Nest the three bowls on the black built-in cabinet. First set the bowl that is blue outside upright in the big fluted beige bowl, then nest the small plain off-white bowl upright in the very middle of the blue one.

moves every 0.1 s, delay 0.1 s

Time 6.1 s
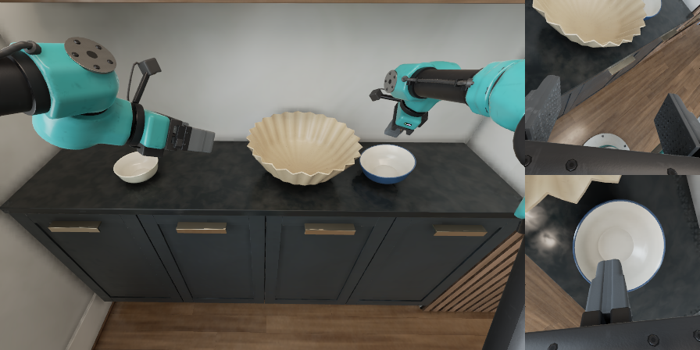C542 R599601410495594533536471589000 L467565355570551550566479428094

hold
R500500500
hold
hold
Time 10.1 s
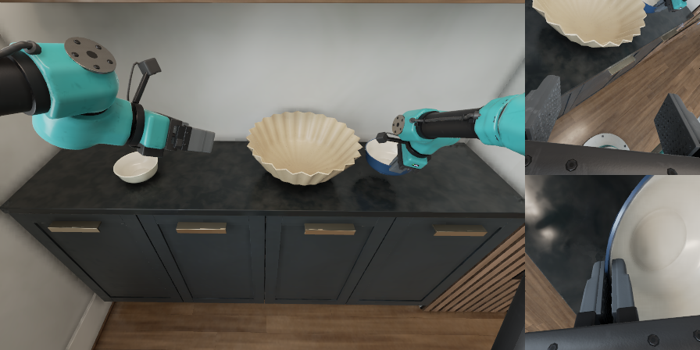C542 R608626400490595530523473593005 L467565355570551550566479428094

R490445502502498500500
R487447502502498500500
R479452502502498499500
R469459503502498499500
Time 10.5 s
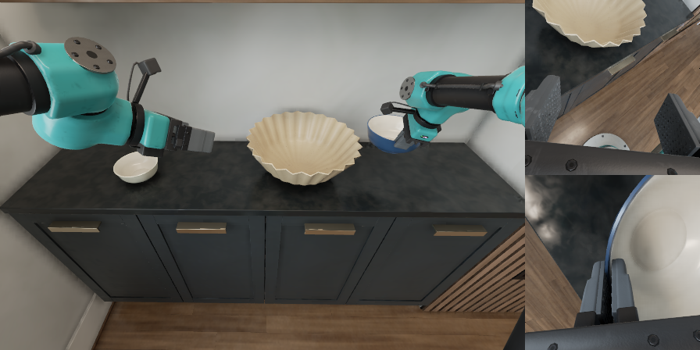C542 R603603401489595531520472594005 L467565355570551550566479428094

R459470505501497500500
R453482506
R449491507502498500500
R448496506502497500500
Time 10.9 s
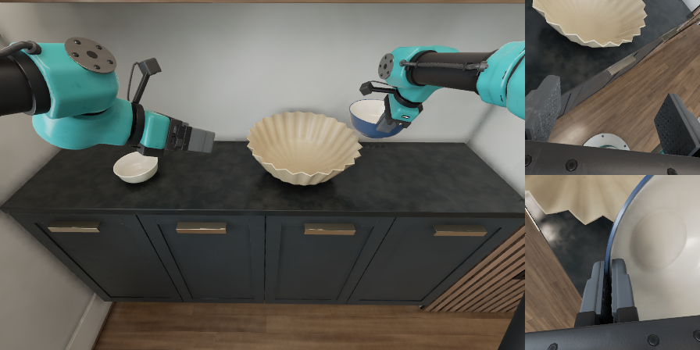C542 R584592403489595530517472594005 L467565355570551550566479428094

R447499506
R447500507501498500500
R448500507501497500500
R448502506502497501500
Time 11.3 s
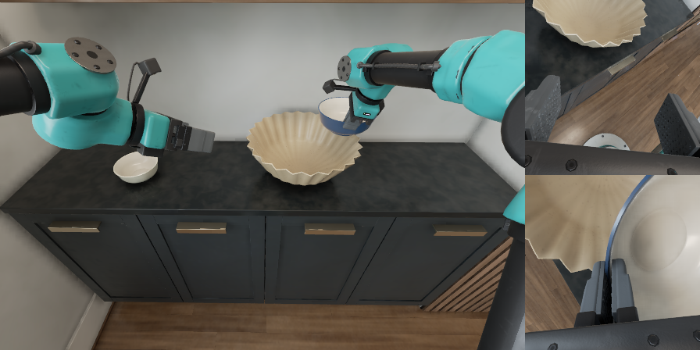C542 R561592406488595530513472595005 L467565355570551550566479428094

R451510505502498501500
R456522505501498500500
R463533505501498500500
R474539504
